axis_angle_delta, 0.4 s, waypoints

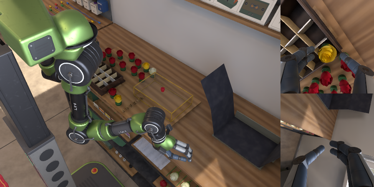R 280 -536 247, 42 -66 -62, 33 -52 79, 13, tips 0 -15 146, 12 14 146, -12 14 147. L 513 448 76, 0 0 -100, 71 71 0, 66, tips 0 42 145, 12 -40 146, -12 -41 146. Base. Camera -203 -835 1164, 46 53 -71, 74 -68 -3

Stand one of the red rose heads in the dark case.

right position: 0.0 0.0 0.0; rotation: 0.94 0.33 0.03 0.1; gripper: 1.2; thumb: 0.0 0.0 0.0; index: 0.0 0.0 0.0; middle: 0.0 0.0 0.0
left position: 1.4 -1.2 2.8; gripper: 6.6; thumb: 0.0 0.0 0.0; index: 0.0 0.0 0.0; middle: 0.0 0.0 0.0
base: 0.0 0.0 0.0
